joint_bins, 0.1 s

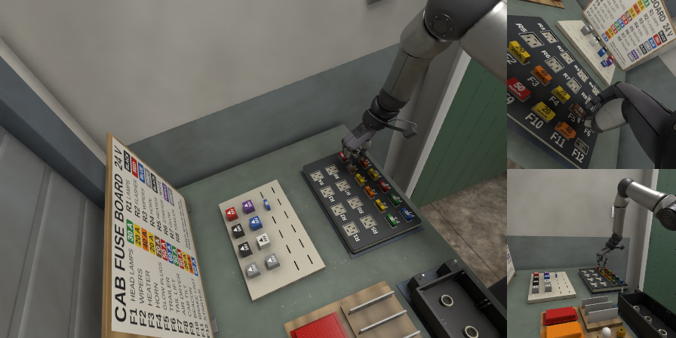R joints 147 48 -68 109 -91 50 28, 229 -504 76, 0 0 -100, 100 -3 0, 9, tips 13 24 105, 13 54 106, 6 36 57, -8 34 51. Torso joints 826. Base. Camera 563 -60 737, -7 -64 -77, -93 33 -19

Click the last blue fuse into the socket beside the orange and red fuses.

122 125 143 121 127 120 138 30 128 128 128 128 128 128 128 128 128 128 128 129 128 128 128 128
